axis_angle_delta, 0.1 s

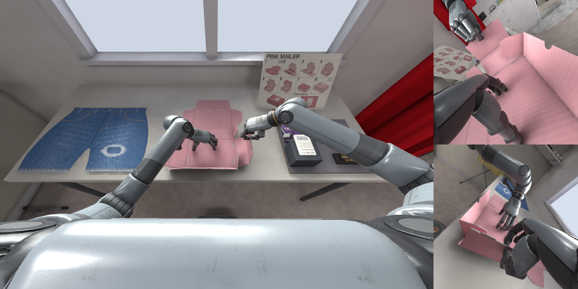R 485 -150 121, 2 4 -100, 21 98 4, 0, tips 18 39 107, 24 53 108, 6 45 63, -14 42 57. L 497 65 16, 1 -2 -100, -15 99 -2, 91, tips 16 8 123, 28 -98 125, 6 -101 123, -17 -99 121. Base. Camera 115 -1 667, 53 0 -85, 0 -100 0

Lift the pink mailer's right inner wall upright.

right position: 0.3 2.5 1.2; rotation: -0.84 0.28 0.47 5.4; thumb: 0.1 1.1 -0.5; index: -0.1 -1.0 -0.6; middle: 0.0 0.0 0.1; ring: 0.0 0.0 0.0
left position: -0.2 0.3 -1.6; rotation: 0.48 0.88 -0.03 1.2; gripper: 8.7; thumb: 0.1 -0.3 0.1; index: 0.0 0.0 0.0; middle: 0.0 0.2 0.1; ring: 0.0 0.0 0.0
base: 0.0 0.0 0.0
